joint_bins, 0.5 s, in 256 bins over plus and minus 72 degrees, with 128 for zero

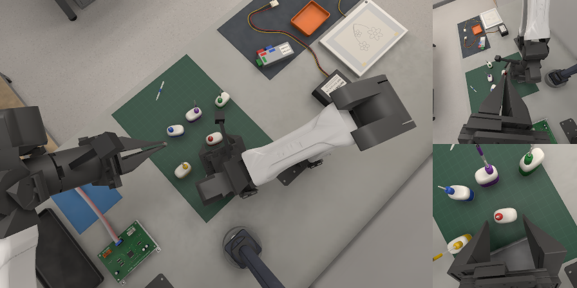R joints 70 -5 139 46 120 -92, 251 -138 845, 48 -17 -86, -32 -95 1, 68. L joints 33 5 73 78 42 98, 258 -17 1133, -19 -76 -62, -85 45 -29, 4. Camera 125 -22 1556, 16 -15 -97, -68 -73 0

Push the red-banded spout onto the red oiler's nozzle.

122 133 134 114 128 123 232 128 127 129 127 128 129 0
